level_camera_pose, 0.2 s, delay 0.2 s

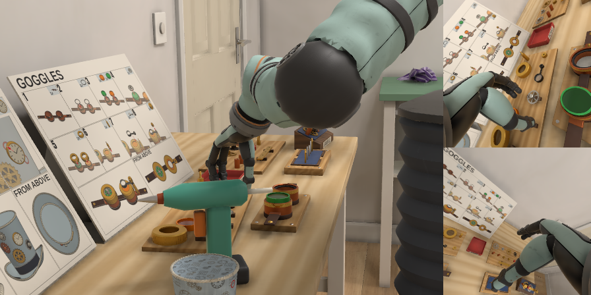R 127 -32 1239, 0 100 0, -81 0 58, 81, tips 13 -10 103, 18 89 104, 3 90 105. L 11 298 1042, 0 100 0, 68 0 -73, 47, tips 13 -9 105, 20 -69 105, 6 -69 105. Camera 374, -1 22 98, 100 3 0
R532492560500600500419500558081t500500500i500500500m500500500 L503574511500600500568500427047t500500500i500500500m500500500

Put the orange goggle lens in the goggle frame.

L485581506499600500568500427048
